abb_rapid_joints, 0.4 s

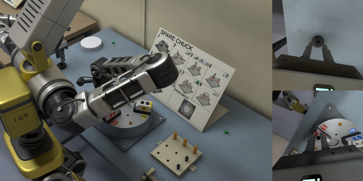R joints 120 24 -114 140 -79 62 137, 237 -74 141, -1 0 -100, 50 87 0, 19. L joints 100 104 -115 119 -100 78 -154, 272 455 58, 0 0 -100, 16 -99 -1, 34. Torso joints 414. Base. Camera -145 -853 1032, 41 61 -68, 82 -57 -1
T_ROB_R: MoveAbsJ [119.6,23.9,-114.4,139.7,-79.3,62.3,137.3], vmax, fine, tool0;
T_ROB_R: g_MoveTo 19.0;
T_ROB_L: MoveAbsJ [100.0,104.0,-115.0,119.0,-99.9,78.1,-154.0], vmax, fine, tool0;
T_ROB_L: g_MoveTo 33.9;
Set_torso [414.2];
Set_base [0.0,0.0,0.0];

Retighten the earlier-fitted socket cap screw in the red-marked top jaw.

T_ROB_R: MoveAbsJ [120.7,24.8,-113.3,139.7,-77.5,63.3,136.0], vmax, fine, tool0;
T_ROB_L: MoveAbsJ [100.0,104.1,-115.0,119.1,-99.9,78.1,-154.0], vmax, fine, tool0;
